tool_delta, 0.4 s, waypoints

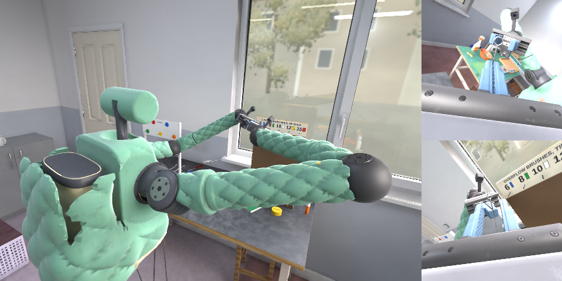R 266 267 1161, 16 -7 98, 91 40 -12, 30. L 252 298 1225, 24 10 -97, -88 -40 -26, 1. Base. Camera 856, 1 30 95, 100 -4 0

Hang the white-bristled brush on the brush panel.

R496499513500500500500 L500501501500500500499 B500500500
